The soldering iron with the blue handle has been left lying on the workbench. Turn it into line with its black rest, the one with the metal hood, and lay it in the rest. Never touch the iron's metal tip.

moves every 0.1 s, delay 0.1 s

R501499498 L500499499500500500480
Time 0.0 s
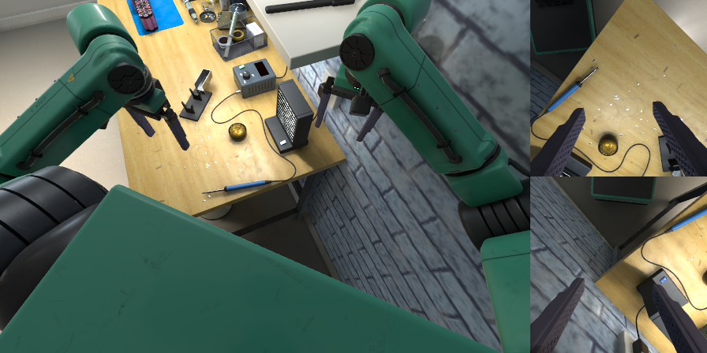C566 R537605323500600500408500540080e575572265 L444613323500600500408500540080e400576268

L503501500499501499500
R500499499 L507505502498501497500e498493506
L516512504495504493500e496485512
L526519507492508489500e497480521
L530520507492510489500e501484525
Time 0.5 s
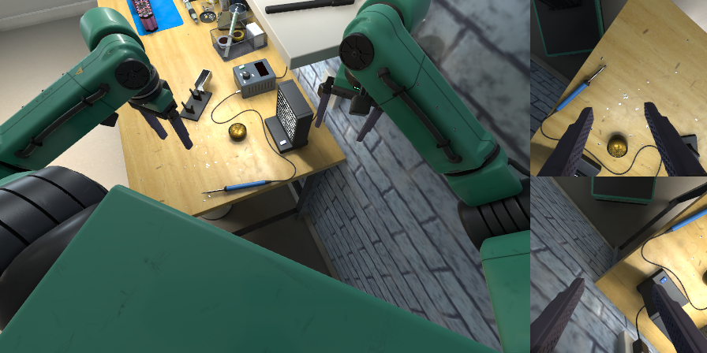C566 R537605324500600500408500540080e575572265 L449617325507600494411509544060e399573271

R501500499 L529516503495511492500e503487523
L528514499497513494500
L527513497498513495500
L527516495500516499500
L532521492504522504500
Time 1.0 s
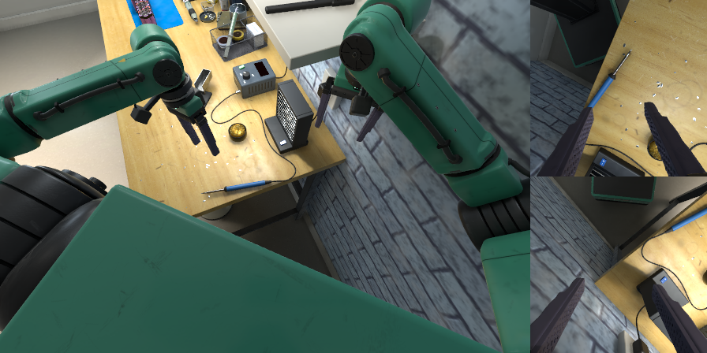C566 R537605323500600500408500540080e575572265 L463626326515597482424523561060e400564283

L536524489506527508500
L534526487507530511500
L528526486507530512500
L519524486506527512500
L511520488504522510500
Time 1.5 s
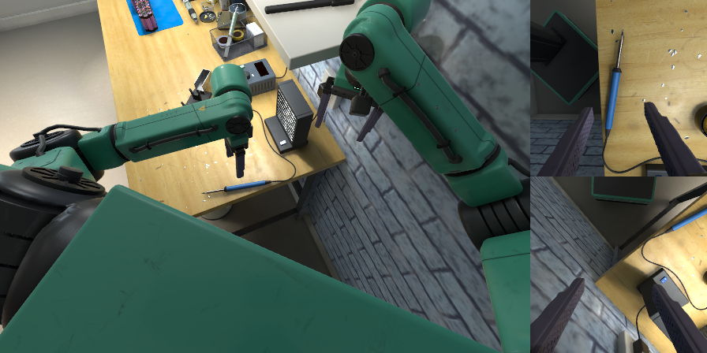C566 R537605323500600500408500540080e574572265 L479640320490599490462506592060e417583292

L504514491503515506500
L501508494501508503500
hold
hold
hold
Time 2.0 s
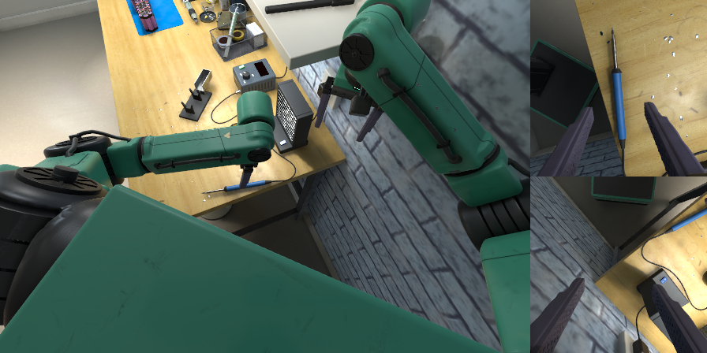C566 R537605323500600500408500540080e575572265 L481645318480598496481500598060e424587293

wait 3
L500499498
hold
hold
L501504498500500500484
L503510498
L504521499500500501500
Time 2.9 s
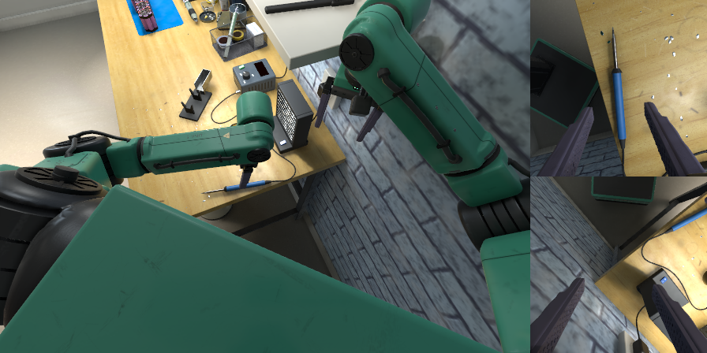C566 R537605323500600500408500540080e575572265 L481646317480598496480500598060e424587293

L504530498500500502500
L502534498
L499533498
L497523498501500500500
L497513498
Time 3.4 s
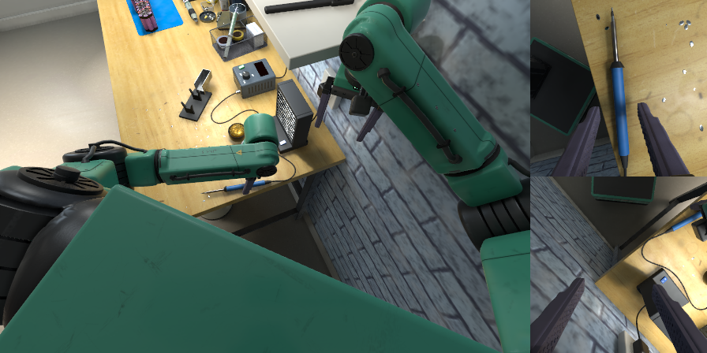C566 R537605323500600500408500540080e574572265 L482662317478597495480500598044e428592291

L498506498
L500502499500500500500
hold
hold
L500499499500500500460
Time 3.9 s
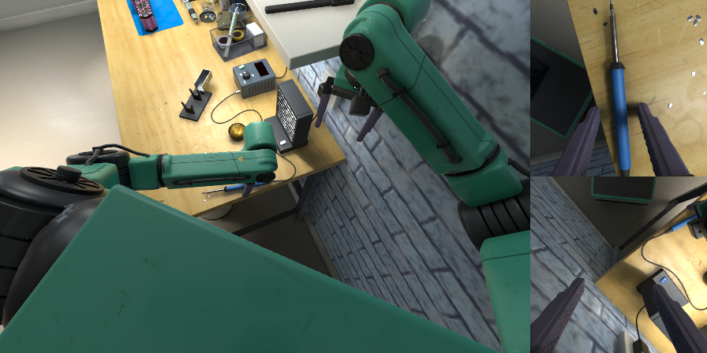C566 R537605323500600500408500540080e575572265 L482666317478597495480500598044e428592291

L499500499500500500460
L499500499500500500460
L500499499500500500486
hold
hold
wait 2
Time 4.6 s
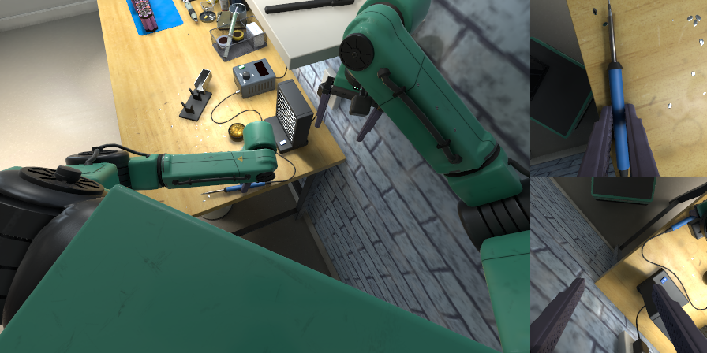C566 R537605323500600500408500540080e575572265 L481666317478597495480500598014e428592291

L500489498
L500477498
L500466499
L500462499
L500473499
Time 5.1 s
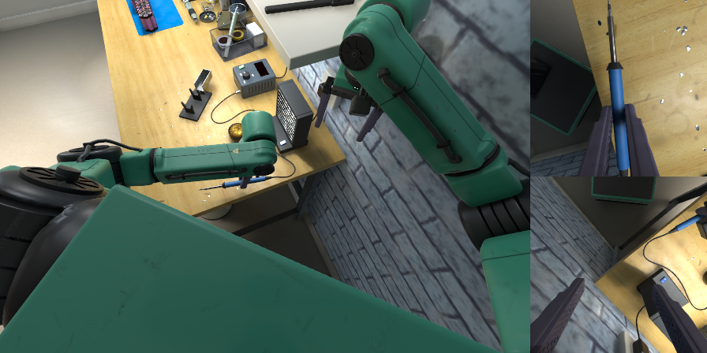C566 R537605323500600500408500540080e575572265 L481655317478597496480500598014e426591291

hold
hold
hold
hold
L498498502500503500500
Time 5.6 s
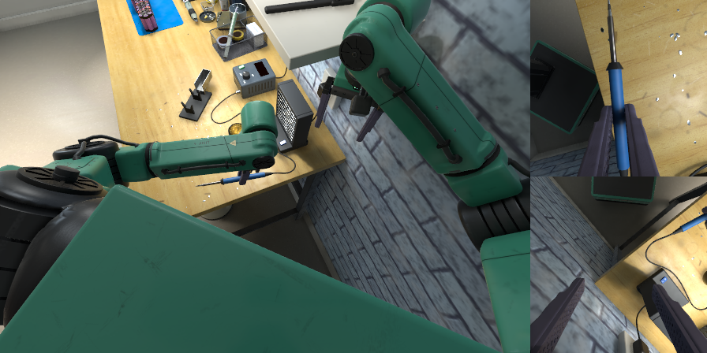C566 R537605323500600500408500540080e575572265 L481651317478597495480500598014e426589292

L495496507500506500500
L490494514499511500500
L486493521497516500500
L482492528496521500500
L479491533496525500500
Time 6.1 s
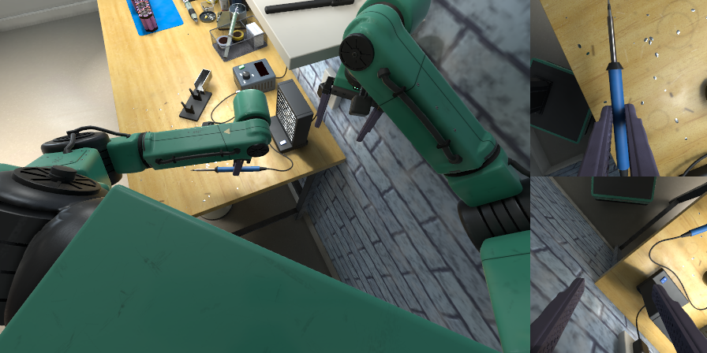C566 R537605323500600500408500540080e575572265 L477648324477597496500504600014e424586295

L477490535496527500500
L477490535496528501500
L477492535496528502500
L478493535496528503500
L478494536496528503500
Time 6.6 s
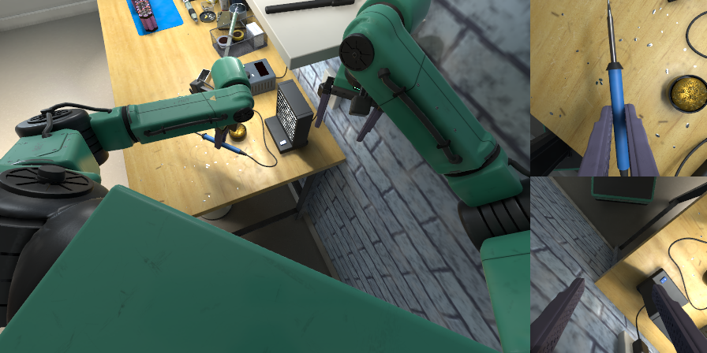C566 R537605323500600500408500540080e575572265 L464644344474597500548513587014e421578299

L478495536496529503500
L478495536497529504500
L478496536498529504500
L479498535498529505500
L479499535498529505500
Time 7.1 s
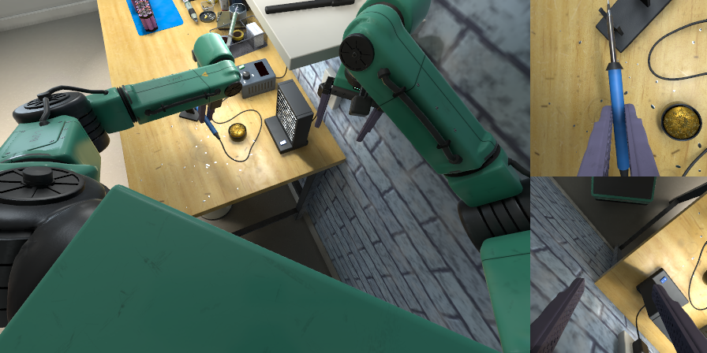C566 R537605323500600500408500540080e575572265 L454643362470595507581521554014e422574302

L479500536498529505500
L480501536499529505500
L481502535499529506500
L481502534500529505500
L484502530501526504500
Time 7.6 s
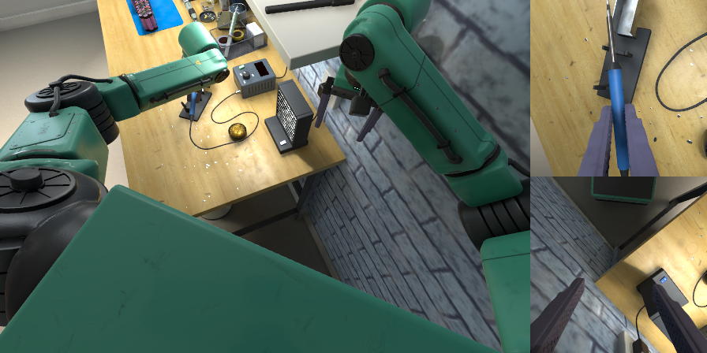C566 R537605323500600500408500540080e575572265 L441644384468593520595532499014e426572306

L486502525501521504500
L491502516501514503500
L496501509501509502500
L499500503
hold
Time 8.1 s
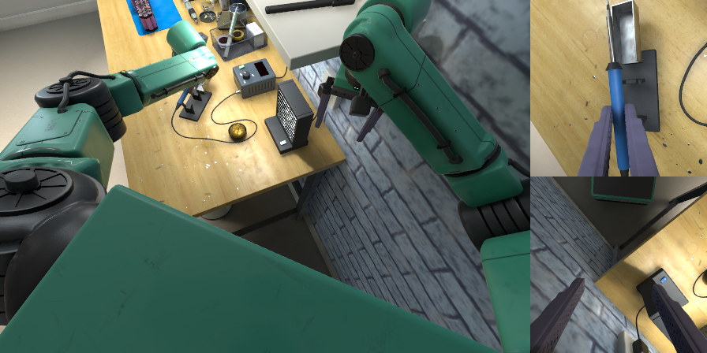C566 R537605323500600500408500540080e575572265 L435645394471591530589537473014e429572307

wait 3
L501498498
L501498498500501500500
L501498498
hold
hold
L501500498
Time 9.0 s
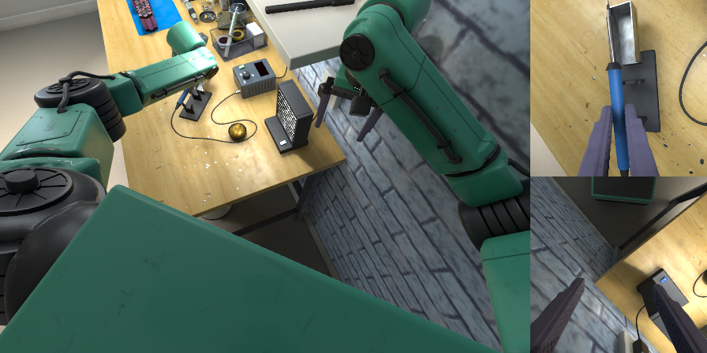C566 R537605323500600500408500540080e575572265 L435645394471591530588537472014e429572307

L502504497501500499500
L502511497502500499500
L500517497
L500520498501501500500
L501518498
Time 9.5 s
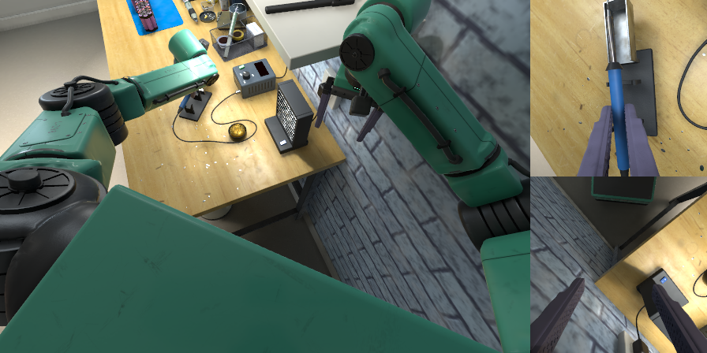C566 R537605323500600500408500540080e575572265 L436649394472591532589537473014e430574307

L501513498
L501507498
L501502498
L501500498
hold
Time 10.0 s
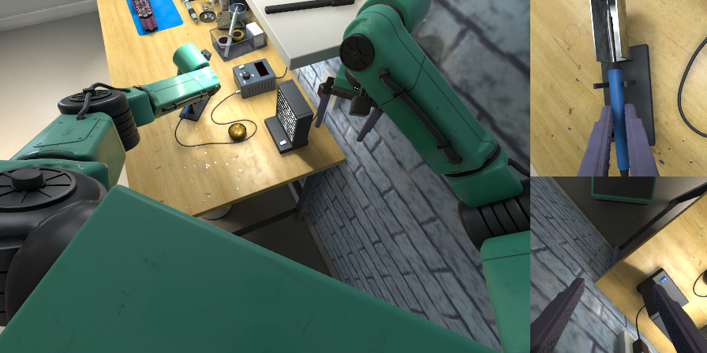C566 R537605323500600500408500540080e575572265 L436657394472590532589537472014e433576307

hold
L500500498500500500528
hold
hold
hold
hold
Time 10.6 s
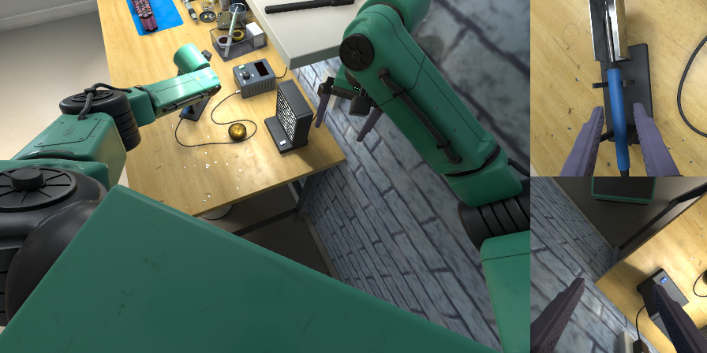C566 R537605323500600500408500540080e575572265 L436657394472590532588537472042e433577307

hold
L501497498
L503492496
L505485494
L507472491
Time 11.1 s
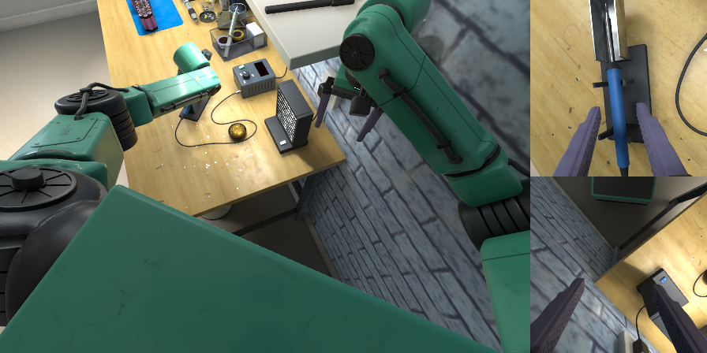C566 R537605323500600500408500540080e575572265 L436656393472590532588537472042e432576307

L508461489
L508455489
L507455490
L505465493
L503478496
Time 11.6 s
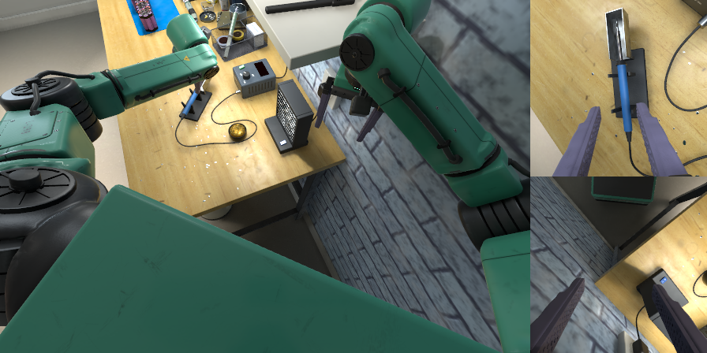C566 R537605323500600500408500540080e575573265 L440635389472590533588537472042e422569305

L502489498
hold
hold
hold
hold
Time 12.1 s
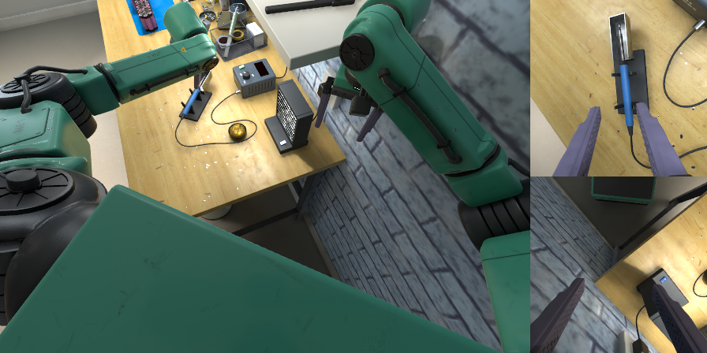C566 R537605323500600500408500540080e575572265 L441632388472590532589537472042e420567304

hold
hold
hold
hold
hold
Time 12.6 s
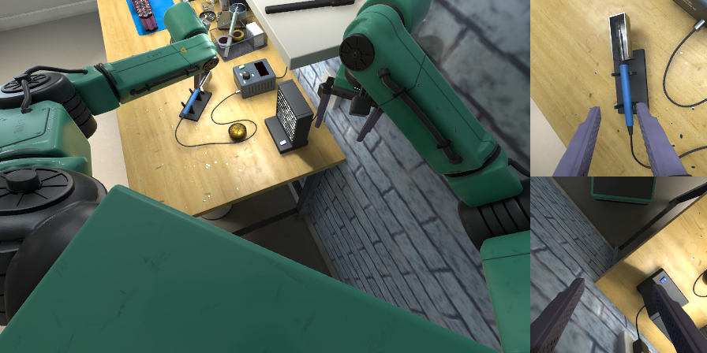C566 R537605323500600500408500540080e575572265 L441632388472590532589537472042e420567304

done
